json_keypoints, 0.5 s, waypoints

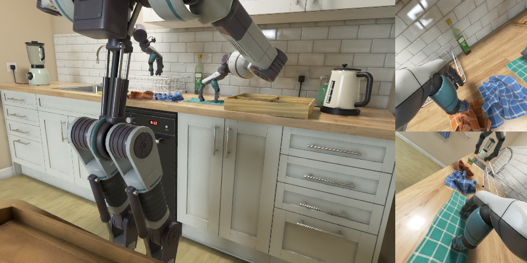R 729 49 931, 0 1 -100, 2 100 1, 70, tips 21 13 153, 30 102 155, 6 103 154. L 680 404 1074, 0 1 -100, -100 0 0, 46, tips 21 -25 153, 30 -91 154, 6 -91 154. Base. Camera -654 -606 1128, 86 45 -25, 47 -88 3
{"right": {"points": [728.8, 48.3, 1050.8, 727.9, 4.2, 930.6, 729.2, 93.8, 931.1], "thumb": [21.1, 12.7, 153.1], "index": [29.7, 102.4, 154.7], "middle": [5.9, 102.9, 154.1]}, "left": {"points": [679.8, 402.8, 1194.3, 646.8, 403.5, 1074.3, 712.5, 403.6, 1074.2], "thumb": [21.4, -25.0, 153.5], "index": [30.0, -91.1, 154.2], "middle": [5.8, -90.9, 154.5]}, "base": [0.0, 0.0, 0.000]}

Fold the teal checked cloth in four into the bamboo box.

{"right": {"points": [728.8, 48.6, 1044.8, 727.9, 8.0, 924.7, 729.2, 90.0, 924.9], "thumb": [21.0, 17.6, 153.0], "index": [29.7, 98.2, 154.6], "middle": [5.9, 98.8, 154.1]}, "left": {"points": [680.0, 403.7, 1193.0, 646.3, 404.2, 1073.2, 711.9, 404.2, 1072.7], "thumb": [21.4, -25.1, 153.6], "index": [29.9, -91.1, 154.2], "middle": [5.5, -90.8, 154.0]}, "base": [-0.1, 0.1, 0.000]}
